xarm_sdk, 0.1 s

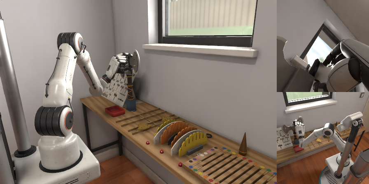R 643 375 360, 99 -15 4, -4 -1 100, 31, tips 21 33 176, 21 105 178, 9 64 89, -14 61 79, -31 59 73. Base. Camera -50 -785 555, 51 81 -29, 84 -55 -4
arm.set_servo_cartesian([642.8, 374.8, 359.9, 87.6, -0.9, 81.6])
arm.set_gripper_position(191)
arm.move_thumb(21.4, 32.6, 176.4)
arm.move_index(20.7, 104.6, 177.9)
arm.move_middle(8.9, 64.4, 88.7)
arm.move_ring(-14.3, 60.9, 79.4)
arm.move_little(-31.0, 59.1, 72.6)
base.move(0.0, 0.0, 0.0)

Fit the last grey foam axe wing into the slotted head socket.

arm.set_servo_cartesian([642.8, 374.9, 366.7, 87.6, -0.6, 81.6])
arm.set_gripper_position(101)
arm.move_thumb(22.4, 62.4, 168.8)
arm.move_index(26.4, 68.3, 167.1)
arm.move_middle(9.0, 64.5, 88.6)
arm.move_ring(-14.8, 60.8, 79.3)
arm.move_little(-30.3, 59.0, 72.8)
base.move(-0.1, 0.0, 0.0)
